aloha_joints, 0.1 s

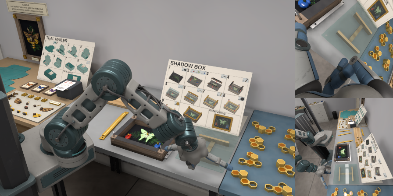R joints 105 -44 35 105 -36 26 34, 381 -437 75, 53 14 -84, 26 -97 0, 160, tips 0 -124 137, -23 0 98, 0 125 137, 3 0 147. Torso joints 575. Base. Camera -377 -940 846, 62 62 -48, 69 -72 -4
[1.827, -0.767, 0.612, 1.833, -0.623, 0.445, 0.599, 1.00, 0.000, -0.124, 0.137, -0.023, 0.000, 0.098, 0.000, 0.125, 0.137, 0.003, 0.000, 0.147, 0.575, 0.000, 0.000, 0.000]

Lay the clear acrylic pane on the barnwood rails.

[1.815, -0.752, 0.674, 1.827, -0.619, 0.420, 0.578, 1.00, 0.000, -0.126, 0.136, -0.023, 0.000, 0.098, 0.000, 0.126, 0.136, 0.004, 0.000, 0.146, 0.575, 0.000, 0.000, 0.000]
